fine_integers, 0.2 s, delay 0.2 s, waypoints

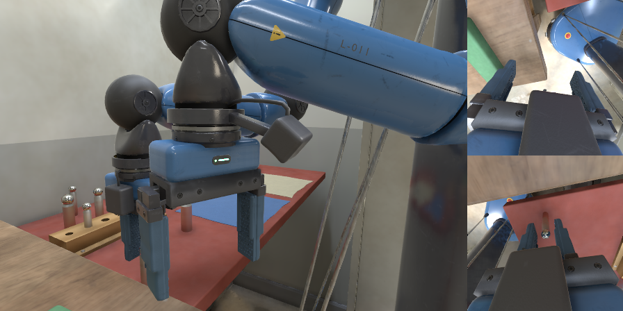R 378 132 867, 0 0 -100, 94 -35 0, 31. L 250 240 932, 0 0 -100, -71 -71 0, 94. Base. Camera 188 482 1082, 15 -97 -17, -99 -15 1
37768,13153,86682,25809,17899,-52,3146,24984,23988,93170,28987,-12043,-12,9400,0,0,0

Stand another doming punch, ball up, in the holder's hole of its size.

37809,13179,85325,25845,17819,-12,746,25019,23949,93145,28986,-12044,-11,9400,-36,21,0
